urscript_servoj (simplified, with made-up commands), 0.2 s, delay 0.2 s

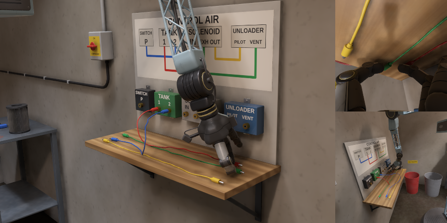R joints 30 81 -20 97 -28 -20 -21, 512 -522 16, 21 -33 -92, 94 34 9, 33, tips 0 -29 158, 30 125 157, 0 27 160, -30 125 157. Torso joints 862. Camera -527 -886 433, 85 48 -21, 48 -88 -3
servoj([0.5293, 1.4071, -0.3476, 1.6911, -0.4806, -0.3519, -0.3705])
rq_move(201)
set_thumb([0.000, -0.029, 0.158])
set_index([0.030, 0.125, 0.157])
set_middle([0.000, 0.027, 0.160])
set_ring([-0.030, 0.125, 0.157])
set_torso([0.862])

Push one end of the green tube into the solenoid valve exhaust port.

servoj([0.5281, 1.4328, -0.3486, 1.6686, -0.4719, -0.3557, -0.3697])
rq_move(219)
set_thumb([0.000, -0.024, 0.158])
set_index([0.030, 0.124, 0.157])
set_middle([0.000, 0.020, 0.159])
